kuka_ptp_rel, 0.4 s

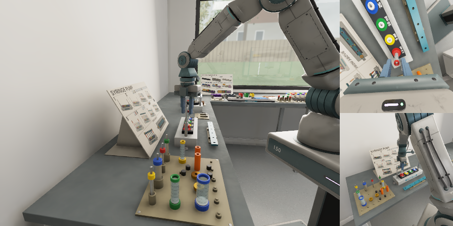R joints 5 32 -38 102 24 55 78, 474 -280 148, -1 0 -100, -75 66 1, 27. Torso joints 491. Camera 679 421 338, -17 -95 -26, -98 18 -1

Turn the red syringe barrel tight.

PTP_REL {A1 8.06, A2 -2.61, A3 11.11, A4 0.04, A5 -7.19, A6 -1.64, A7 -40.81}
